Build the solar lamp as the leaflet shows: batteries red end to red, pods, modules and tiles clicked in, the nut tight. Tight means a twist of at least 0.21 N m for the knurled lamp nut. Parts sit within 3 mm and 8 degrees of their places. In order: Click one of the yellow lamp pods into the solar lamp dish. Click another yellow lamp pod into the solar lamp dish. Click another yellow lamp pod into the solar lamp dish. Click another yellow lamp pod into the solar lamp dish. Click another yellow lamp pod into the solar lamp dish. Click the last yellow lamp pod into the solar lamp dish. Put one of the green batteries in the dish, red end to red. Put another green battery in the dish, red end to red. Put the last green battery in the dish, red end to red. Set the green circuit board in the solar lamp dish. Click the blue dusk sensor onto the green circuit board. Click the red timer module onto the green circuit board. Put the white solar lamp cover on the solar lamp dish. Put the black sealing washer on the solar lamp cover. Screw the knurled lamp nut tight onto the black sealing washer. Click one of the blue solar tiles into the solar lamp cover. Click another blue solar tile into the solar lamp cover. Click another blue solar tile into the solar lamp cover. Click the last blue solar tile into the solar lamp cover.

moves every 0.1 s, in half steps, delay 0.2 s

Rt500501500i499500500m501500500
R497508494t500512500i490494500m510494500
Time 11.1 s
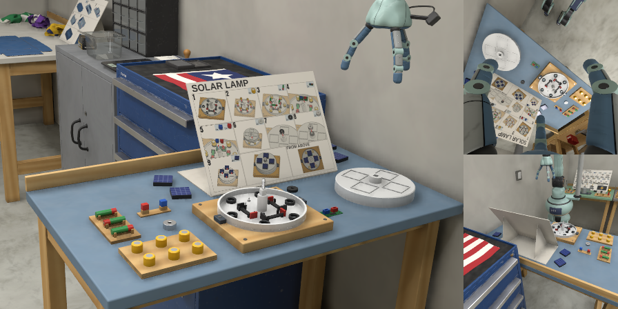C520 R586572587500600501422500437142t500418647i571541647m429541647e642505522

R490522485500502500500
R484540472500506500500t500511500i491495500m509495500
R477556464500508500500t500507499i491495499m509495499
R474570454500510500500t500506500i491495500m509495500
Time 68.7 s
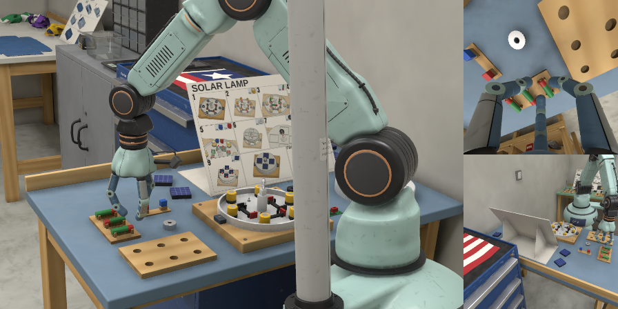C520 R452652564501600500451500413031t500476646i520512646m480512647e511530538

R486502496
R496502500502500501500
hold
hold
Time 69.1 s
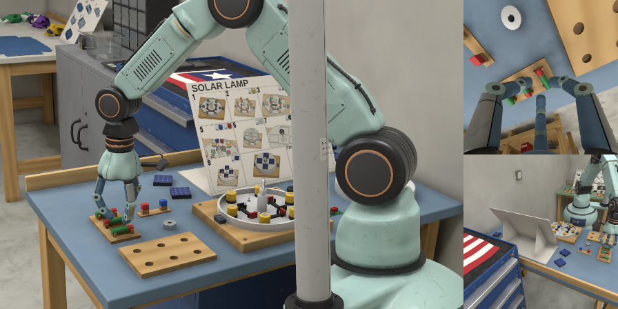C520 R447653563500600500454500411031t500476646i520512646m480512647e507534538

R497508501
R496518502
R495522504500502500500
R496522502
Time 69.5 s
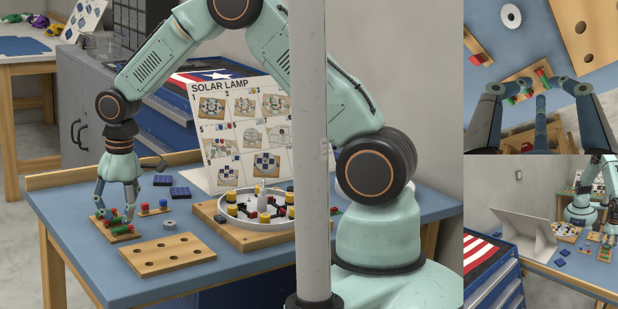C520 R447654563500600500454500411031t500476646i520512646m480512647e507534538

R499522502
R500518500
R500512500
R500508500
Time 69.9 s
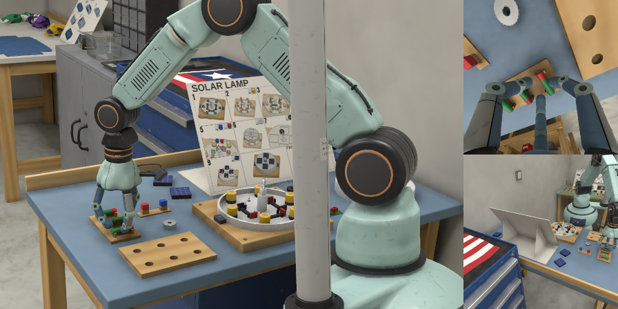C520 R446658564500600500453500412031t500476646i520512646m480512647e505537539

R500504500
hold
Rt500504500i496498500m504497500
hold
Ri498499500m505497500
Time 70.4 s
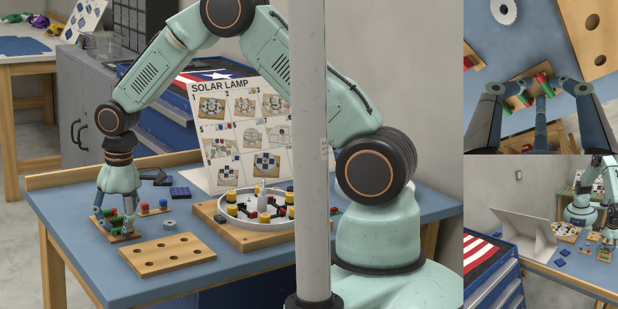C520 R446660564500600500453500412032t500476646i521512647m480512647e504538539

Rt500504501i501500500m505497500
Rt500504501m505497500
Rt500504500m505497499
Rt500506500m505497500
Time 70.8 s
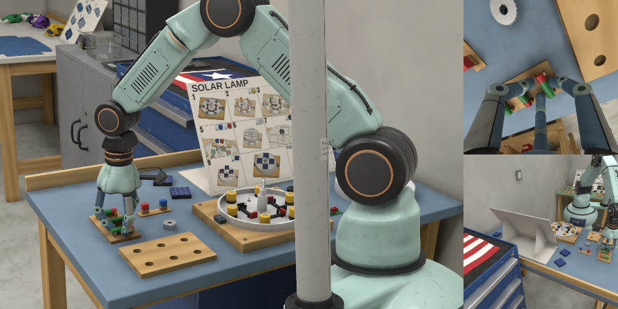C520 R446660564500600500453500412024t500481647i520512647m485509647e504538539

Rt500506500m505497500
Rt500505500m504498500
Rt500506500m505497500
Rt500506500m505497500
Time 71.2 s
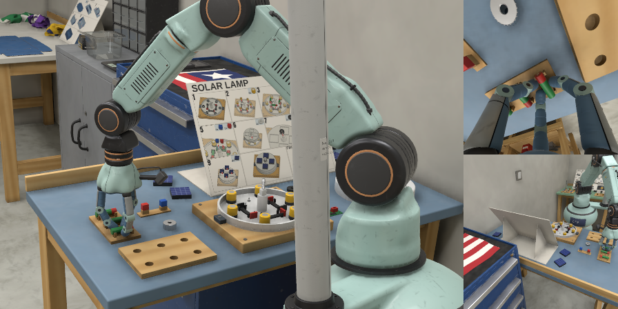C520 R446660564500600500453500412016t500488647i521512647m490505647e504538539

Rt500506500m505497500
Rt500503498i495498498m504498497
Rt500506496i489494496m509495494
R500498500t500508494i487493494m511494491
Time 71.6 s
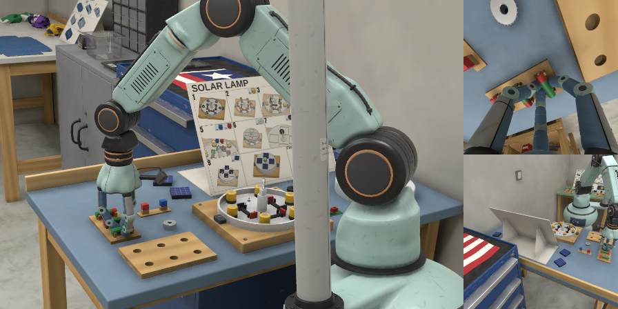C520 R446660564500600500453500412011t500492648i521512647m493504648e504538539

R500484500m511494493
R505470499i488493495m511494493
R532464497
R559466497501500498500
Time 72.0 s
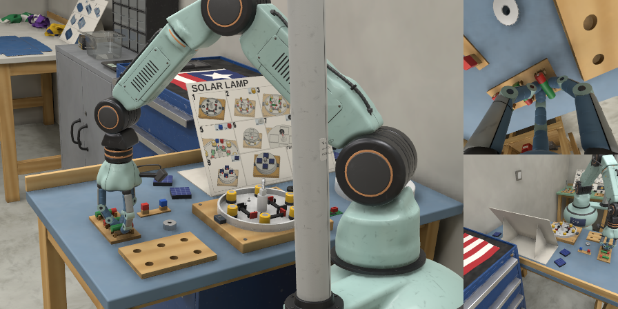C520 R446658564500600500453500412008t500493646i519511646m494503646e504538539

R580470497502500497500
R594476496501500494500t500508496i487493494
R601480496501502494500t500510495i486492493m513493492
R601482496504502493500i484491493m514492491
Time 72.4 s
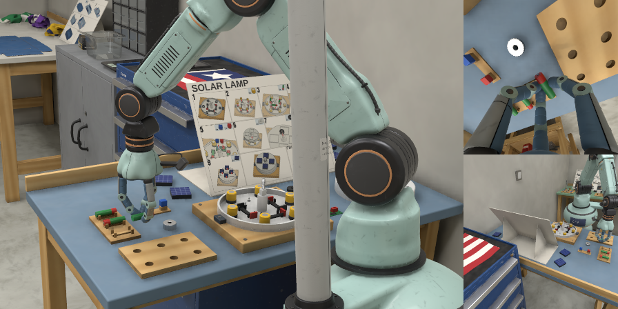C520 R460651563501600501454502411008t500493646i519511647m494503646e513529537

R601484500504500493500t500511494i484491492m515491490
R601484505502500492500
R601482512503500490500
R601482517505500491500
